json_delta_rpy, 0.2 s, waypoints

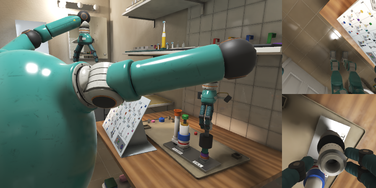R 377 -506 191, 0 -2 -100, -98 22 0, 43, tips 0 -30 146, 12 30 146, -12 30 147. L 492 193 442, 0 0 -100, 0 -100 0, 126, tips 0 75 145, 12 -74 147, -12 -74 147. Base. Camera -388 -502 463, 91 35 -21, 36 -93 1

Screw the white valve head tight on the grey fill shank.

{"right": {"position": {"x": 0.3, "y": 0.0, "z": -0.2}, "rotation": {"roll": 0.0, "pitch": 0.0, "yaw": -2.0}, "grip": 0.27, "thumb": {"thumb_x": 0.0, "thumb_y": 5.0, "thumb_z": 0.0}, "index": {"index_x": 0.0, "index_y": -5.0, "index_z": 0.0}, "middle": {"middle_x": 0.0, "middle_y": -5.0, "middle_z": 0.0}}, "left": {"position": {"x": 0.2, "y": -0.1, "z": -0.4}}, "base": {"forward": 0.1, "left": 0.1, "turn_left": 0.0}}
